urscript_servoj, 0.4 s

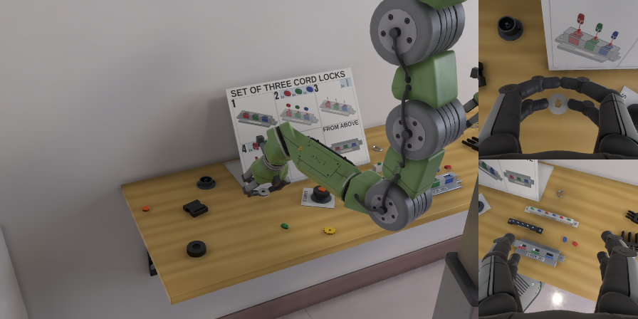R joints 6 6 -2 122 68 -122 94, 522 -134 188, 44 39 -81, 67 -74 0, 126, tips 18 -74 147, 18 74 147, -18 74 147, -18 -74 147. L joints 39 -16 12 102 35 -79 91, 436 426 47, 53 18 -83, 33 -94 1, 0, tips 18 9 130, 18 -4 130, -18 -22 130, -18 22 130. Torso joints 773. Base. Camera -732 506 801, 87 -2 -50, -3 -100 -1
servoj([0.1072, 0.1003, -0.0409, 2.1231, 1.1888, -2.1252, 1.6415]) # right
rq_move(0) # right
set_thumb([0.018, -0.074, 0.147]) # right
set_index([0.018, 0.074, 0.147]) # right
set_middle([-0.018, 0.074, 0.147]) # right
set_ring([-0.018, -0.074, 0.147]) # right
servoj([0.6867, -0.2747, 0.2168, 1.7740, 0.6029, -1.3732, 1.5841]) # left
rq_move(255) # left
set_thumb([0.018, 0.009, 0.130]) # left
set_index([0.018, -0.004, 0.130]) # left
set_middle([-0.018, -0.022, 0.130]) # left
set_ring([-0.018, 0.022, 0.130]) # left
set_torso([0.773])
set_base([0.000, 0.000, 0.0000])

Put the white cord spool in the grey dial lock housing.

servoj([0.7742, -0.2097, 0.2348, 1.7227, 0.6469, -1.4152, 1.5464]) # left
set_thumb([0.018, 0.007, 0.129]) # left
set_index([0.018, -0.002, 0.129]) # left
set_middle([-0.018, -0.019, 0.129]) # left
set_ring([-0.018, 0.020, 0.130]) # left
